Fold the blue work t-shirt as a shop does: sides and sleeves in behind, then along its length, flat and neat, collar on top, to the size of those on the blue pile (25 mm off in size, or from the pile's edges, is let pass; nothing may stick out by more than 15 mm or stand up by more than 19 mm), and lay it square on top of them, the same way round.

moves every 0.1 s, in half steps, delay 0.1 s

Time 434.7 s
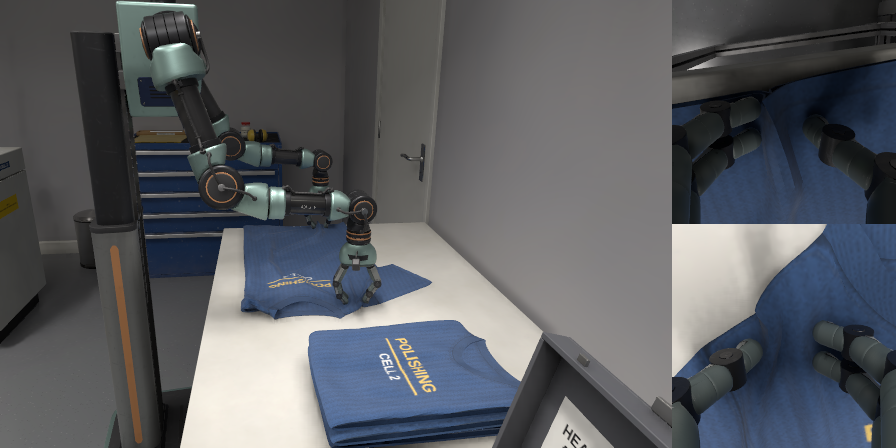C518 R514637524500600500400500505032t500477646i512526647m488527647e437565509 L487637670500600501600500497026t500521646i512477646m488477646e413562648

Rt500505500i500495500m500495500 Lt500494500i500504500m500504500
Rt500505500i500495500m500495500 Lt500494500i500505500m500505500
Rt500505500i500495500m500495500 Lt500494500i500505500m500505500
Rt500505500i500496500m500496500 Lt500494500i500505500m500505500
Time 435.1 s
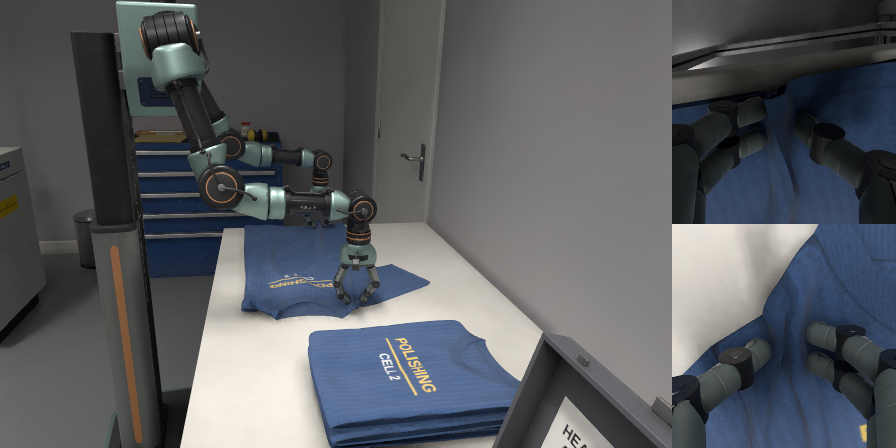C518 R514637524500600500400500505020t500484646i512521646m488521646e437565509 L487637670500600501600500497014t500514646i512483646m488482646e413562648

Rt500505500i500496500m500496500 Lt500494499i500505500m500505500
Rt500505500i500496501m500496501 Lt500494499i500505500m500505500
Rt500505500 Lt500494499i500504500m500505500
Rt500505500i500496501m500496501 Lt500495500i500504500m500505500
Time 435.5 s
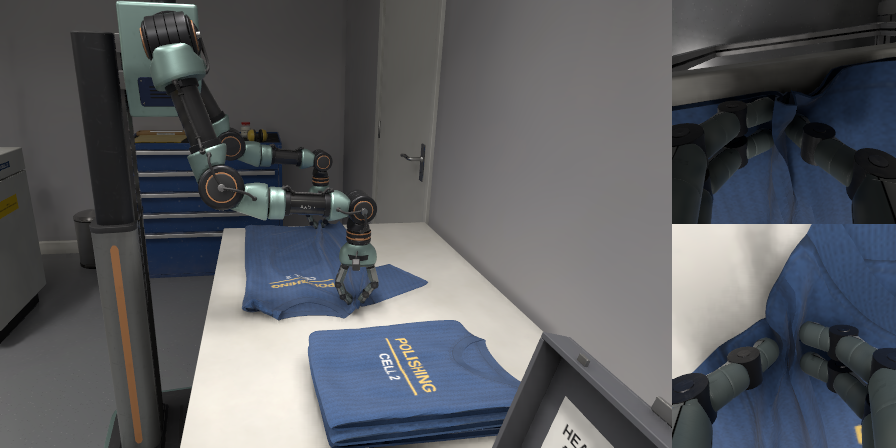C518 R514637524500600500400500505012t500488646i512517646m488518646e437565509 L487637670500600501600500497004t500508646i512487646m488487646e413562648

Rt500506500i500495500m500495500 Lt500495500i500505500m500505500
Rt500506500i500494500m500494500 Lt500499500m500505500
Rt500506500i500494500m500494500 Li500506500m500506500
Rt500502499i500494500m500494500 Li500507499m500501499
